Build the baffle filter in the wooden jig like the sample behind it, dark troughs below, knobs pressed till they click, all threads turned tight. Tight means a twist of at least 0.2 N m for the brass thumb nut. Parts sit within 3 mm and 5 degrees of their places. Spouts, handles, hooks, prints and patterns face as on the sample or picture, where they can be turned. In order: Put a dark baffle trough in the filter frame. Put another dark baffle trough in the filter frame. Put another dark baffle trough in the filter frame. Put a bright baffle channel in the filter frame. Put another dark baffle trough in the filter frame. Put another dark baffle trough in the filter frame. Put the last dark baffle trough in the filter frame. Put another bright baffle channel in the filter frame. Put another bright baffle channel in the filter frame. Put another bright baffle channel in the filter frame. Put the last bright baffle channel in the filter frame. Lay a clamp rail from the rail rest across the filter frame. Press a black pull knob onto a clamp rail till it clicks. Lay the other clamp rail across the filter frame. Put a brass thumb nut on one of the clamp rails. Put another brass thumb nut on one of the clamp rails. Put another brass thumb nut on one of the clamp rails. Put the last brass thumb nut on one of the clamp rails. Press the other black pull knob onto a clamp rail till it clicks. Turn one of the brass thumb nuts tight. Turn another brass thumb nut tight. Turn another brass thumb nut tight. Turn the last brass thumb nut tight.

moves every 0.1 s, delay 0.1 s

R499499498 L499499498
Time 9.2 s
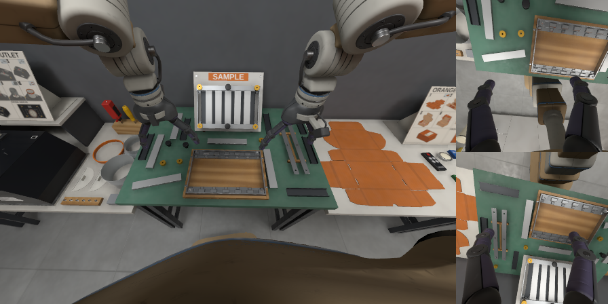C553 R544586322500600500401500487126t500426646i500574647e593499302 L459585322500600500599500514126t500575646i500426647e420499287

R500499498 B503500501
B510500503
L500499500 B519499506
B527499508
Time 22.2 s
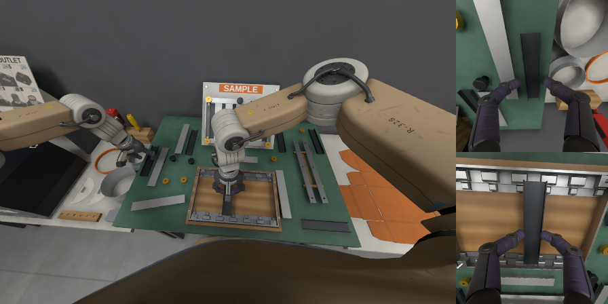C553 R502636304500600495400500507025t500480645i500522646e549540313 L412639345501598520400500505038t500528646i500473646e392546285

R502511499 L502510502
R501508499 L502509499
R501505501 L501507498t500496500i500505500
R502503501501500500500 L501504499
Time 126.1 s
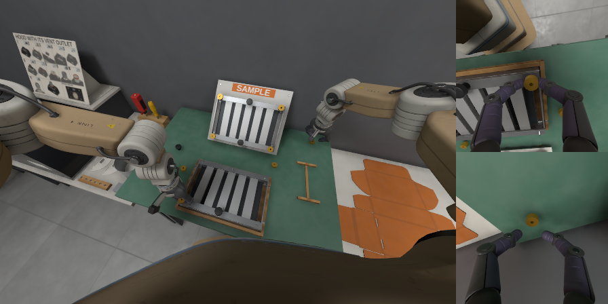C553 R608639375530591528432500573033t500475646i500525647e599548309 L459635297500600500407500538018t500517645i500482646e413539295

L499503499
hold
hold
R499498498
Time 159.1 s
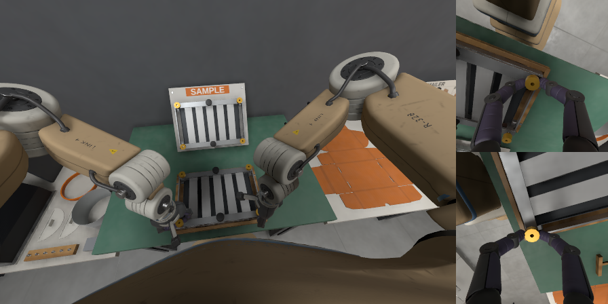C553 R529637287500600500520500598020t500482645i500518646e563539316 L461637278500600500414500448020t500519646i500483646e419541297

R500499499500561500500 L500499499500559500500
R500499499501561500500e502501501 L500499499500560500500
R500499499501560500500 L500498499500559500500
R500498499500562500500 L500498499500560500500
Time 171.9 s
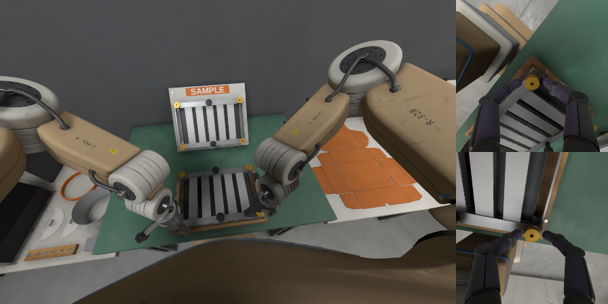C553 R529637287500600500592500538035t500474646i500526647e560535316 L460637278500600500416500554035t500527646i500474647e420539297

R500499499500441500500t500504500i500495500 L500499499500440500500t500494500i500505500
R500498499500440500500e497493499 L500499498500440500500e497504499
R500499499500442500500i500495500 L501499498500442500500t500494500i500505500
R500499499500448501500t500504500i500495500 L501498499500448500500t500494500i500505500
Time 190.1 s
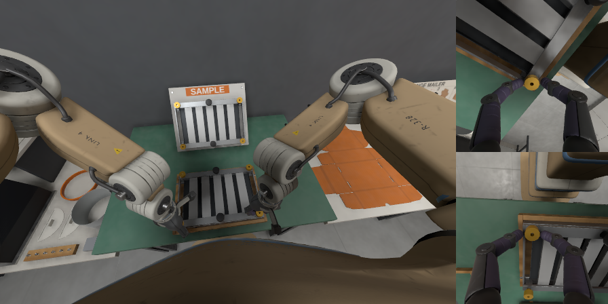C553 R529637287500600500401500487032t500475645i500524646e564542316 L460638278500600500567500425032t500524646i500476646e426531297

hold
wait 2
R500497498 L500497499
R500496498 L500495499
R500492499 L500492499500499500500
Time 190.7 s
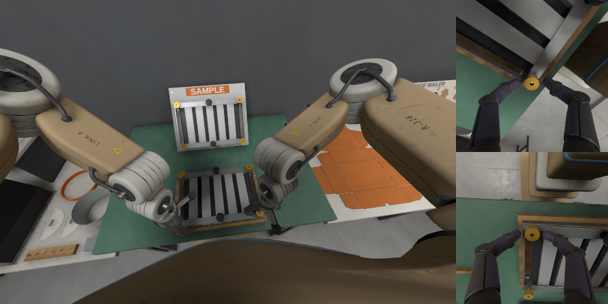C553 R529637287500600499401500487037t500473646i500527647e564541316 L460637278500600500567500425037t500527646i500474647e426530297

R500488500500497500500 L500489499500497500500
R499485505500486500500 L502486502500487500500
R499485510500474500500 L504486506500474500500
R498488515500461500500 L503489510500461500500
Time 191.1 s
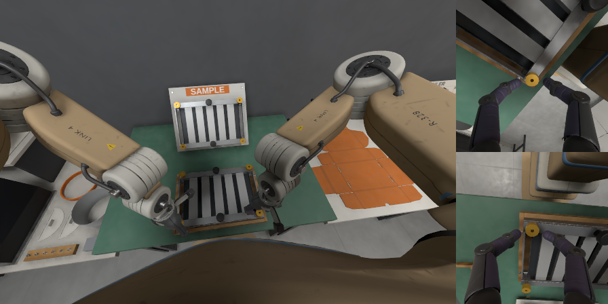C553 R529633288500600499402500479037t500473646i500527647e565538316 L461633278500600500572500431037t500527646i500474647e426527297

R497491519500451500500e506484500 L502492513500451500500
R496494521500446500500 L500495515501446500500
R497497522501445500500 L499497515501445500500e493501499
R497498521501444500500 L497498514500445500500e490500499
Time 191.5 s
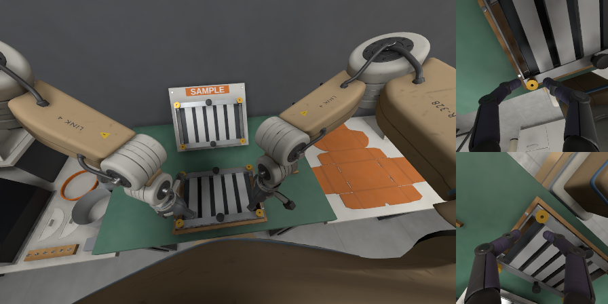C553 R528630295500600499434500425037t500473646i500527647e567532316 L462630284500600500599500487037t500527646i500474647e423525297

R498498520500446500500 L497498514500446500500
R497498521500445500500 L497498515500445500500
R497498521500445501500 L498499515500445500500
R498497521500445501500e498489498 L497498515501445500500
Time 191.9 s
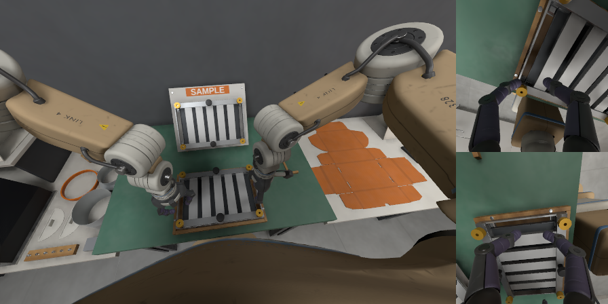C553 R526630305501600500506500400037t500473646i500527647e568529316 L460630290500600500579500562037t500527646i500474647e419527296

R498497521500444500500 L498498514501445500500
R497498520501445500500 L497498514500446500500
R497498520501445501500 L498498514500446500500e496503500
R497498522500444501500 L497498515500444500500
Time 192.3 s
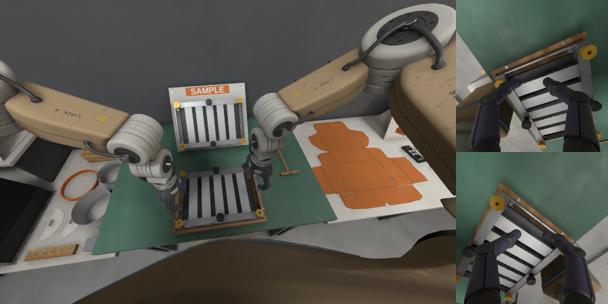C553 R525629313500600500574499433037t500473646i500527647e567524316 L459630297500600500513500599037t500527646i500474647e415529296

R498498521500446500500e495496499 L498498515500446500500
R498499520501445500500e496501499 L497499515500445500500
R498498520501447500500e498504500 L497498514501446500500
R498497520500449500500e495503500 L497497514501445501500
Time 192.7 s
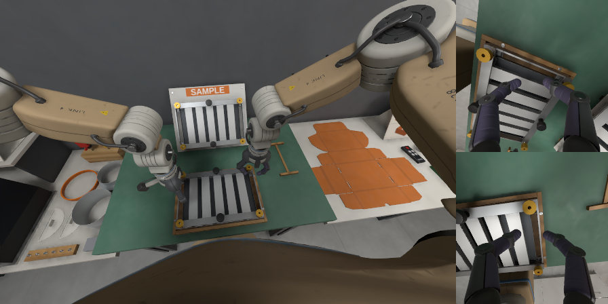C553 R524629322500600500600500505037t500473646i500527647e565523315 L458630303500600499439501579037t500527646i500474647e414532295

R498499518500452500500e497506501 L498498515500444500500
R498499514500462501500e498507501 L498498515500446500500
R499500510500471501500e499508501 L497498515500445500500
R500500505500482500500e499507501 L498498514501445500500e502503502
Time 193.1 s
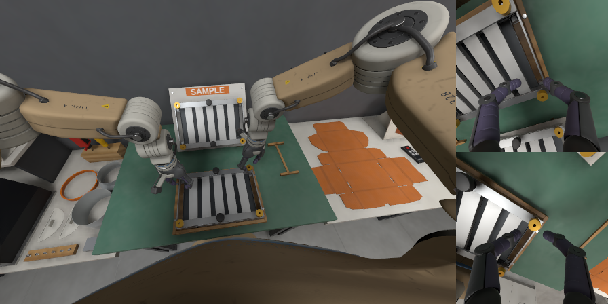C553 R523629330500600500576500565037t500473646i500527647e564524315 L457630310500600500401500513037t500527646i500474647e413535295

R500499502501492500500 L498498514501446500500e504500502
L498498514500447500500e506496502
L497498514500448500500e506497502
R500499498500500500500 L497498514501449500500e504501501
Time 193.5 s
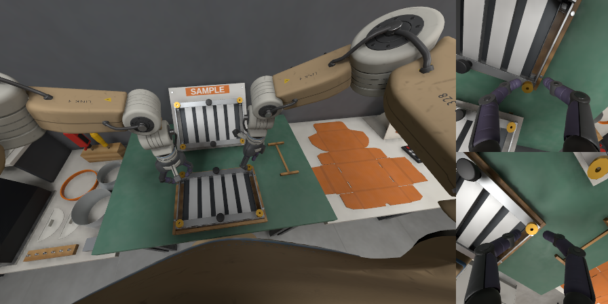C553 R523629332500600500565500576037t500473646i500527647e564526315 L456629316500600499420500440037t500527646i500474647e414535295

R500499498 L498498512501453500500
L498499510500461500500
L499499507500469500500
L500499504500481500500
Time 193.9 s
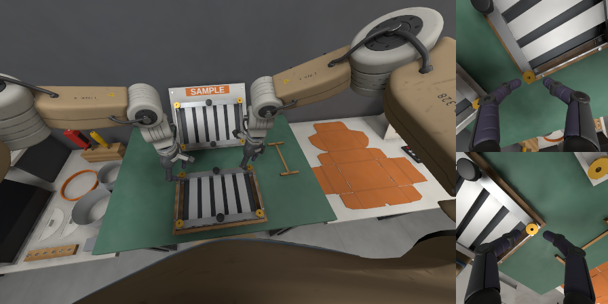C553 R523629332500600500565500576037t500473646i500527647e564526315 L455629322500600499474499404037t500527646i500474647e415537296

L500499501501492500500
L500499499501498500500
hold
L500499498500500500500
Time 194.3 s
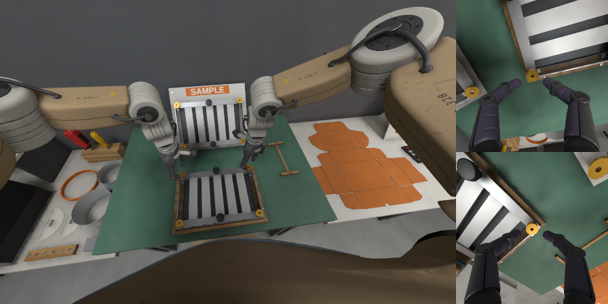C553 R523629332500600500565500576037t500473646i500527647e564526315 L455629324500600500491500400037t500527646i500474647e415538296

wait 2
R501500499 L500499499
R501501499 L500501499
R501505498 L500505498
R501509497 L500509498
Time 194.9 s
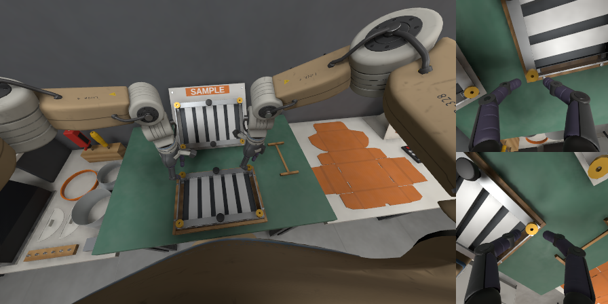C553 R523630332500600500565500576037t500473646i500527647e564526315 L455630324500600500491500400037t500527646i500474647e415538296

R501512498 L500511498
R501512499t500505500i500495500 L500512498t500496500i500505500
R501510499 L500510499
R501507498t500505500i500495500 L500507499t500496500i500505500
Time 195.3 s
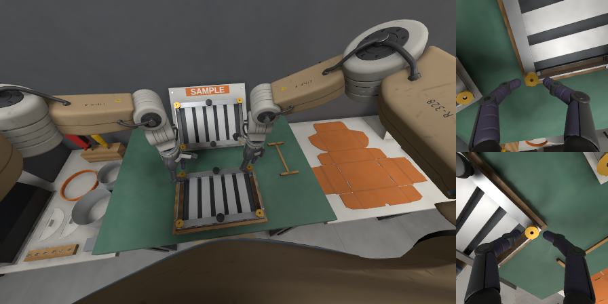C553 R524634332500600500565500576035t500474646i500526646e563529316 L455634323500600500491500400035t500526646i500474647e416541296

Rt500505500i500495500 Lt500496500i500505500
Rt500505500i500495500 Li500505500
Rt500505500i500495500 Lt500496500i500505500
R500499499500502500500t500501500i500499500 L500499499500502500500t500496501i500499500
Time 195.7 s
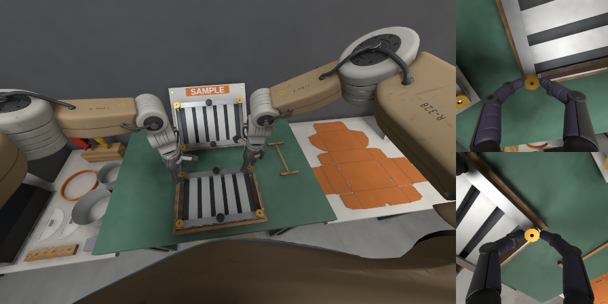C553 R524637332500600500565500576023t500480646i500520647e563531316 L455637323500600500491500400024t500521646i500480647e416543296

R500499499500516500500t500507497i500490496 L500499499500515500500t500498499i500506498
R500499499500532500500t500513494i500481492 L500499499500530500500t500492497i500516494
R501499499500547500500t500517492i500474488 L501499499500545500500t500486494i500525490e505490501
R501498499500555500500 L501499498500554500500t500484493i500525489
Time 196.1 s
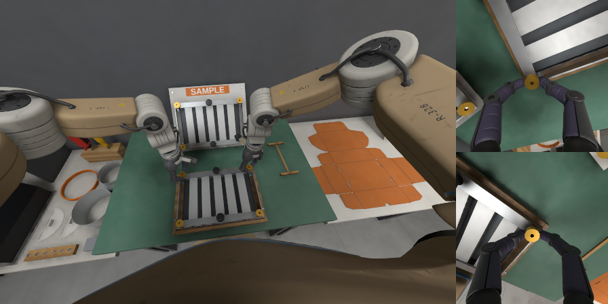C553 R524637332500600500580501561020t500482646i500518646e564533316 L455637324500600500471500404021t500520646i500482646e417542296

R501498499500560500500t500517493i500476489 L500498498500559500500t500483493i500525489
R501498499500562499500 L500498498500559500500e508486502
R501498499500561499500 L500498498500557500500
R501498499500561499500 L500498498500558500500
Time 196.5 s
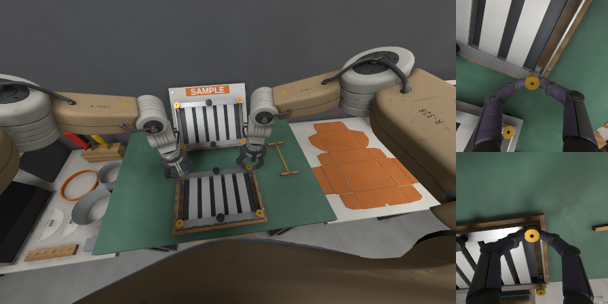C553 R524637332500600500599500484019t500482645i500518646e567538316 L455637323500600500412500453019t500519645i500483646e419537296

R501498499500560500500 L500498498500558500500
R501498499500561500500 L499498498500559500500
R501498499500561500500 L499498498500559500500e504495501
R501498499500561499500e498503500 L499498498501558500500e501500501
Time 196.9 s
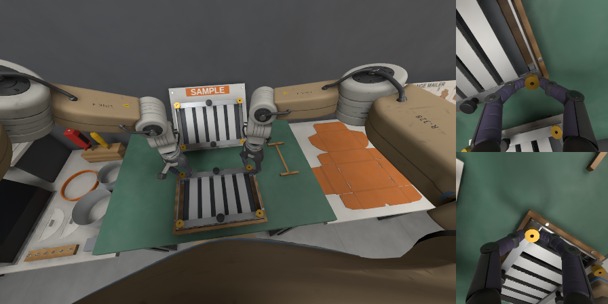C553 R524637332499600500551500414019t500482645i500518646e569544316 L455637323500600500406501534019t500518645i500483646e421532297

R501498499500562499500e497499500 L499498498501559500500e500502499
R501498499500560499500e497499500 L499498498500558501500e503502500
R501498499500560500500e498499500 L499498499500558501500e503501500
R501498498500561500500 L499498499500558500500e502501500
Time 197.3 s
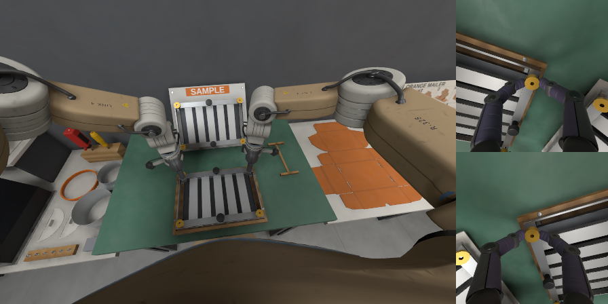C553 R524637332500600500468500405019t500482645i500518646e569544316 L455637323501600500462501592019t500519645i500483646e422532297

R501498498500560500500e499500500 L499498499501557500500e500502500
R501498498500561500500 L499498499501558500500
R500498498500560500500e497498500 L499498499501558500500e501500499
R500498498499560500500e497498500 L499498499500558500500e499504499
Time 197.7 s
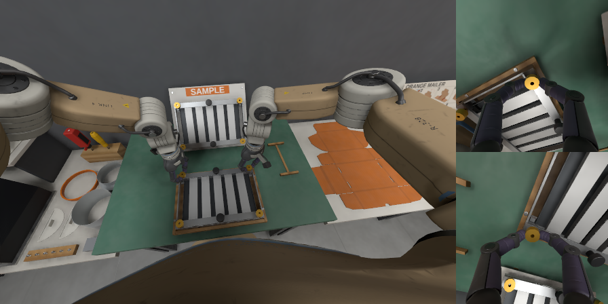C553 R524637332500600500407500463019t500483645i500518646e570545315 L455637323500600500542500591019t500519645i500483646e422531297

R500498498499562500500e497498500 L499498499500560500500e500503499
R500498498500562500500e498500500 L499498499500559500500e502501500
R500498499500561500500e499501500 L500498499501558500500e503502500
R500498499500559500500e498499500 L500498499501559500500e502502499
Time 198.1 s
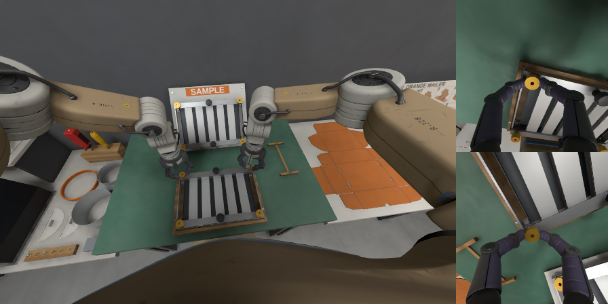C553 R524637332500600500412500547019t500483645i500518646e569545316 L455637323500600499595500531019t500519645i500483646e421532297

R500498499500553500500 L500498499500559500500e501501501
R500498499500542500500 L500498499500557500500
R500498499500526500500 L500498499500551500500
R500498499500510500500 L501498499500541500500
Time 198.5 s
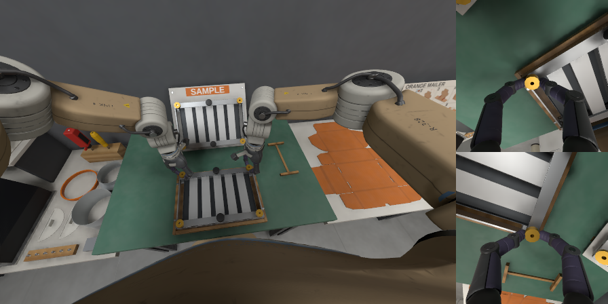C553 R524637332500600500466500594019t500482645i500518646e570546316 L455637323500600500587500451019t500519645i500483646e422531297

L501498499500524499500
L500498499500510499500
hold
hold
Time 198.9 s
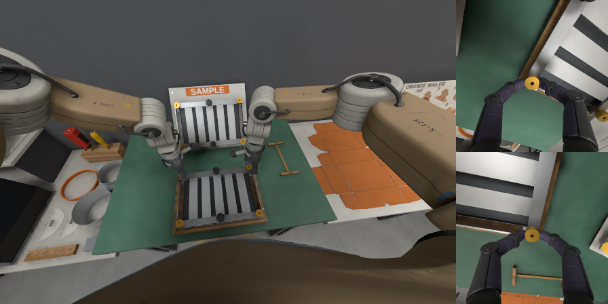C553 R524637332500600499475500597019t500482645i500518646e570546316 L455637323500600500562500421019t500519645i500483646e424529297

Rt500512495i500481492 L501498499500499500500t500488495i500519492
R500498499501499500500t500504499i500493498 L501498499500498500500t500496499i500507498
R500498499501497500500t500499500i500501500 L500498499500497500500t500501500i500499500
R500498499500493500500t500497500i500503500 L500498499500494500500t500503500i500497500
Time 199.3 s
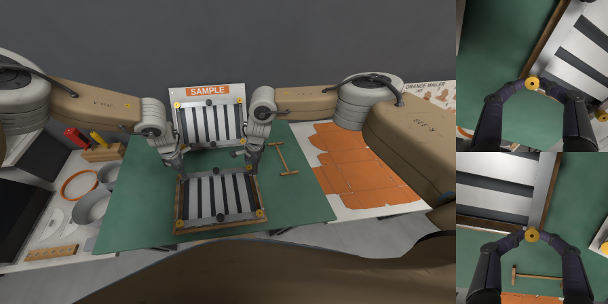C553 R524637332500600500474500596021t500481646i500518646e570546316 L455637323500600500563500422021t500519646i500482646e424529297

R500499498500482500500t500496500i500505500e496494501 L500499498500482500500t500505500i500495500
R500499498500469500500t500494500i500507500 L500499498500468500500t500506500i500493500
R501498498500456500500i500505500 L500499498500455500500t500504500
R501498499500448500500 L500498499500447500500i500497500
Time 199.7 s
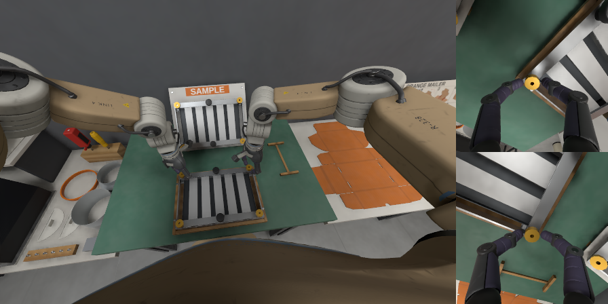C553 R523637332500600500444500583032t500475646i500524646e569544316 L455637323500600500584499447032t500525646i500476647e422530297

R500498499500444500500e493489501 L500499499500444500500
R500499499500442500500 L500499498500442500500
R500498499500442500500 L500499498500441501500
R500499498500443500500e492488500 L500499498500442501500
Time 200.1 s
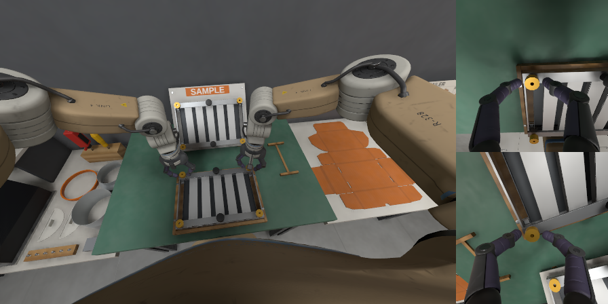C553 R524637332500600500402500518035t500474646i500526646e568540316 L455637323501600500597500524035t500526646i500474647e419536296

R500499498500443500500 L501498499500443500500
R500498499500442500500 L500498499500441500500
R500498499500442500500 L500499499500441500500
R501498499500443501500 L500499498500443500500
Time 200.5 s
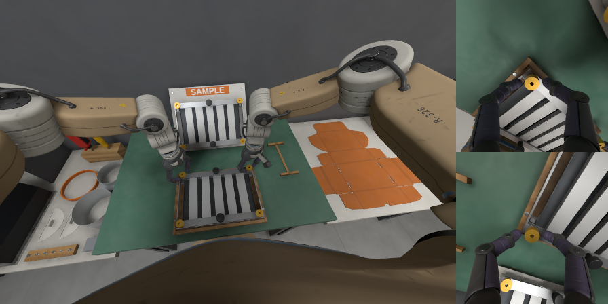C553 R524637332500600500419500441035t500474646i500526646e565535316 L455637323500600499548500588035t500526646i500474647e417541296

R501499498500443501500 L500499498500443500500
R500499498500443500500e497499500 L500499499500442501500e503503500
R500498499501442500500 L500499499500442501500
R501498499500443500500e499501500 L500498499500442500500e502498501
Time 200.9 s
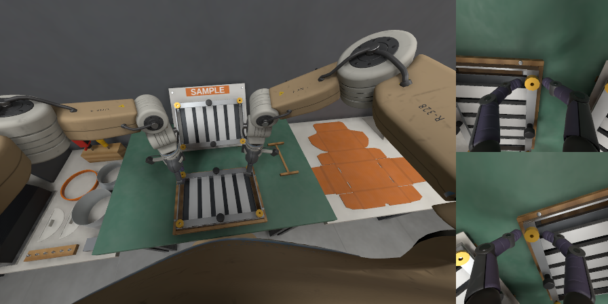C553 R524637332500600499488499401035t500474646i500526646e563532316 L455637323500600500469500595035t500526646i500474647e416545295

R501498499500443500500e499502500 L500498498500442500500e501497500
R500499498500442500500e499503500 L500498499500442500500e503499501
R500499499501442500500e499501500 L501499498500442500500e502500500
R500499499501443500500e499500501 L500499498500442500500
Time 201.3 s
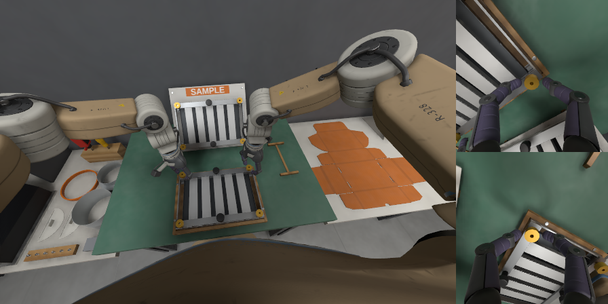C553 R524637332500600500563500423035t500474646i500526646e563532316 L455637323500600500410500543035t500526646i500474647e416544295

R501498499500442500500e499501500 L500498498500441500500e501500500
R501498499500442500500e499501500 L500499499500441500500e502500500
R500499498500442500500e499502500 L500499499500441500500e503499501
R500499498500443501500t500505500i500496500e499500500 L500498499500442500500t500496500i500505500
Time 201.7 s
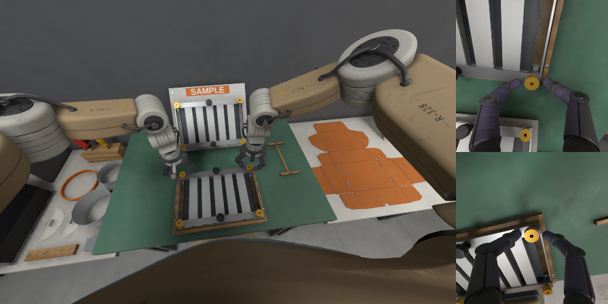C553 R524637332500600500600500494035t500474646i500526646e563532316 L455637323500600500408500461035t500526646i500474647e416545295

R500499499500443501500e499502500 L500498498500443500500e502500501
R501498499500444500500t500505500i500496500 L500499498500443500500t500496500i500505500
R500499499500450500500t500505500i500496500 L500498499500449500500t500496500i500505500e501502500
R500499499500460500500t500505500i500496500 L500499499500459500500t500496500i500505500
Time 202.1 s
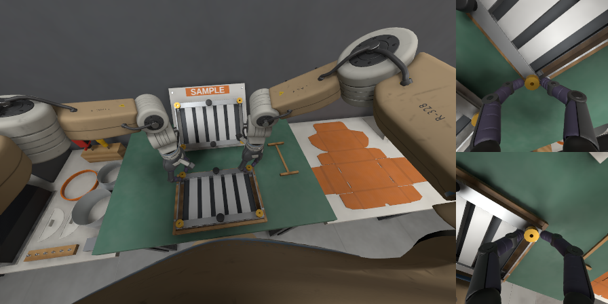C553 R524637332500600500574500567026t500479646i500522646e563531316 L455637323500600500464500407026t500522646i500479647e416545295

R500498499501476500500t500501500i500496500 L500499499500476500500t500496500i500502500
R501498499500493500500t500499500i500496501 L500499498500493500500t500498499i500505498
R501499499500514500500t500507497i500492497 L500499498500514500500t500491497i500515495
R501499499500532500500t500515494i500483493 L500499499501532500500t500485494i500524490
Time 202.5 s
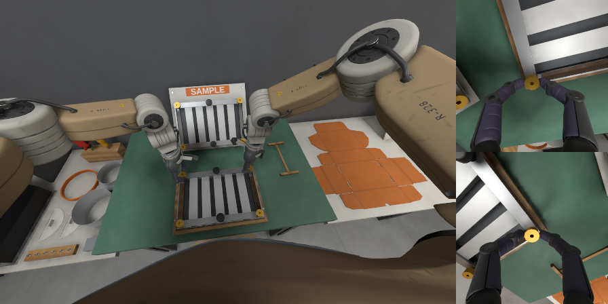C553 R524637332500600500554500584023t500479646i500519647e561529315 L455637323500600499490500400022t500520646i500481647e416546295

R500499498500547500500 L501498498500547500500t500484493i500525488
R500498499500555500500t500509498i500491497 L500498498500555500500t500483493i500525488e504487502
R501498499500560500500t500509497i500490496 L500498498500560500500
R501498499500561500500t500511496i500487495 L500498498500562500500i500525489
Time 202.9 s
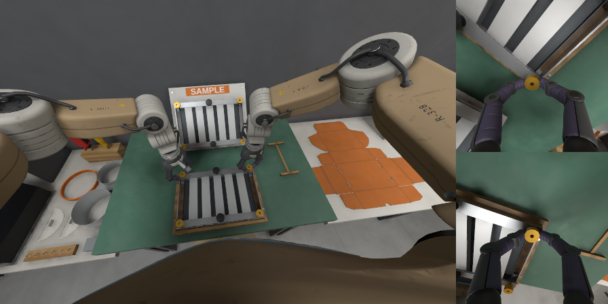C553 R524637332500600499595500531020t500481646i500518646e564533316 L455637323500600500430500429019t500519645i500482646e416543295

R501499499500561500500t500513495i500484494 L500498498500561500500
R501499499500562499500t500515494i500482492 L500498498500561500500
R501498499500561499500t500516493i500479491e500509500 L500498499500561500500
R501498498500560499500t500518493i500477490 L500498498500561500500
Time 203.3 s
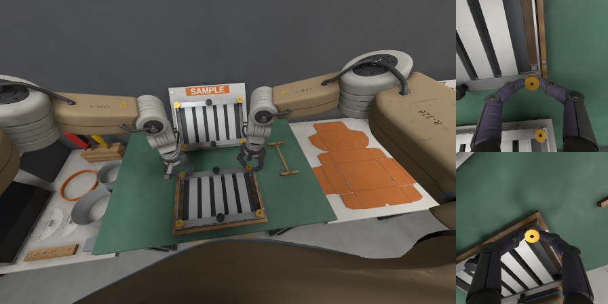C553 R524637332500600499585500448020t500482646i500518646e567538316 L455637323500600500400500507019t500518645i500482646e418538296

R501498498500560500500 L500498498501561500500
R501498499500561500500t500517493 L500498498501561500500
R501498498500561499500 L500498499500560500500
R500499498500561499500e499508499 L500498499500561500500e506496502
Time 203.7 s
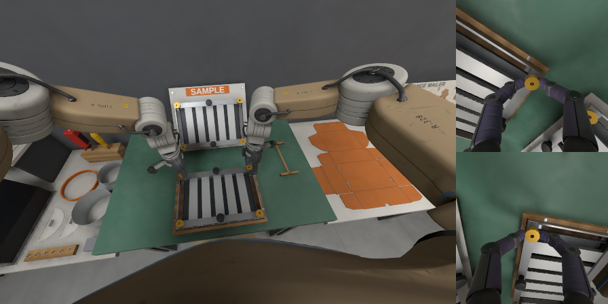C553 R524637332500600500517500401019t500482646i500518646e569543316 L455637323501600500440500580019t500519645i500482646e420534296

R500499499500561500500e498501500 L500498499500561500500e503500501
R500498499500561500500 L499498499501561500500e501500500
R500498498500561500500e498499500 L500498499501560500500e501500500
R500498498500561500500e498498500 L500498499501561500500e501501500
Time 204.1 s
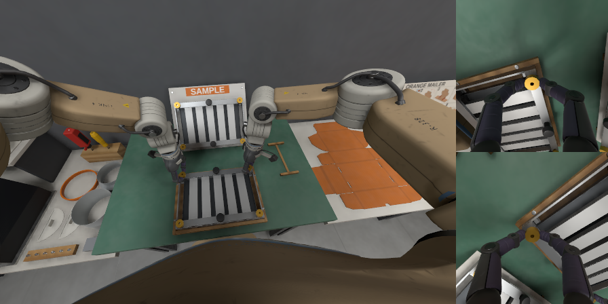C553 R524637332500600500435500424019t500482646i500518646e569545316 L455637323501600500523500597019t500518645i500482646e421532297

R500498499500560500500e497498500 L500498499500560500500e502501500
R500498499500561500500 L500498499500561500500e502500501
R500498499500561500500e498503500 L500498499500561500500e503501501
R500498499500560500500e498498500 L500498499501560500500e500503500
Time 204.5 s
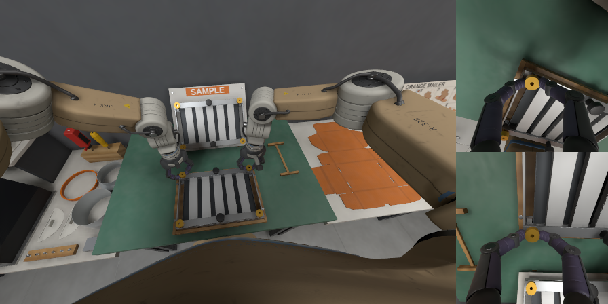C553 R524637332500600500400500499019t500482646i500518646e569545316 L455637323500600499589500546019t500518645i500482646e422532297

R500498499500560500500e498499500 L500498499501561500500e500502500
R500498499500561500500e499499500 L500498499500561500500e502501501
R501498499500562500500 L500498499500562500500
R500498499500560500500e500506499 L500498499500560500500
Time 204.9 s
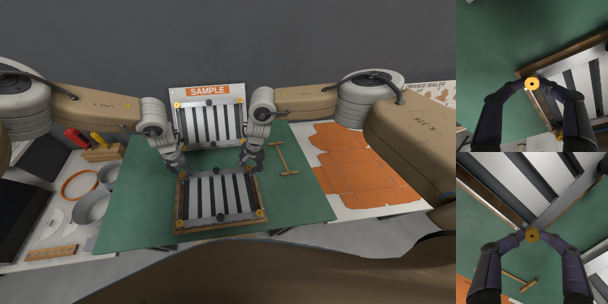C553 R524637332500600500434500575019t500482646i500518646e569545316 L455637323500600500593500463019t500518645i500482646e422532297

R501498499500552500500 L500498499500552500500
R501498499500543500500 L500498499500542500500
R501498499500526500500 L500498499500526500500
hold
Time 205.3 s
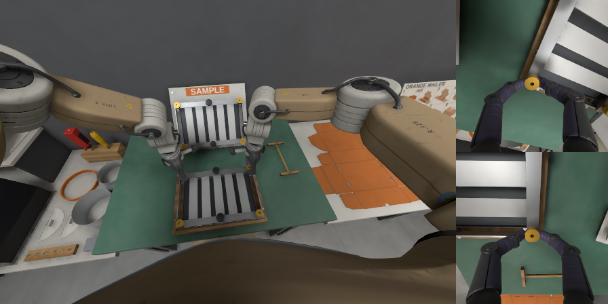C553 R524637332500600500497500600019t500482646i500518646e570548315 L455637323500600500548500413019t500519645i500483646e425528297

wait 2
Rt500509497i500488496 Lt500492497i500513495
Rt500499500i500499500 L500498499500499500500t500499500i500501500
R501498499500497500500t500498500i500502500 L500498499500497500500t500502500i500498500
R500499499500493500500t500496500i500504500 L500498498500493500500t500504500i500496500
